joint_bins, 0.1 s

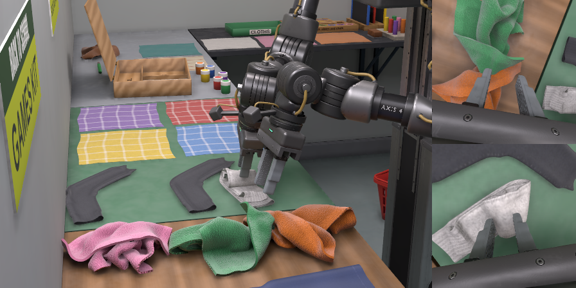R joints 15 -6 -57 82 -15 -107 77, 360 7 854, 9 -30 -95, -14 -95 28, 28. L joints -9 18 -27 123 30 -92 8, 376 246 915, 31 3 -95, 10 -99 0, 37. Torso joints 931. Base. Camera 705 1404 1437, -18 -92 -34, -98 20 -1

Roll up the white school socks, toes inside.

126 130 130 137 128 129 126 65 128 128 128 128 128 128 128 87 128 128 128 128
